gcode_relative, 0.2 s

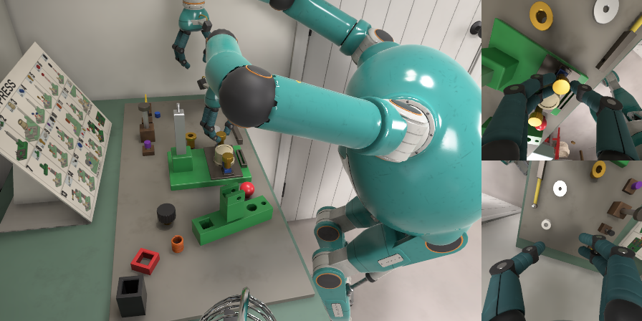R 605 -72 207, 0 -1 -100, 65 76 0, 51, tips 0 -35 145, 12 34 146, -12 34 146. L 476 112 91, -1 0 -100, -57 -82 0, 21, tips 0 21 146, 12 -17 147, -12 -19 146. Base. Camera 279 871 599, 14 -78 -61, -97 -22 5

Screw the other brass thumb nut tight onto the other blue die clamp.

T2 G91 G1 X-0.2 Y0.8 Z0.3 A-0.3 B0.0 C-23.6 S3.2
T2 M100 (thumb) 0.0 -14.7 -8.6
T2 M100 (index) 0.0 11.6 -5.1
T2 M100 (middle) 0.0 12.9 -5.3
